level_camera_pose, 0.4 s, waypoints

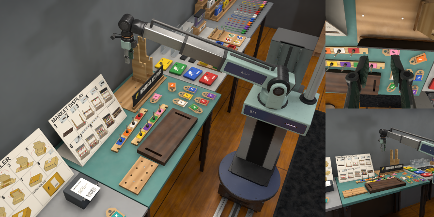R -184 1040 1521, 0 100 2, 39 -2 92, 36. Base. Camera 2148, 0 68 73, 100 0 0
R454760630500600502539498592036 B500500500

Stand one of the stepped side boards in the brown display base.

R459755673500600501548499588036
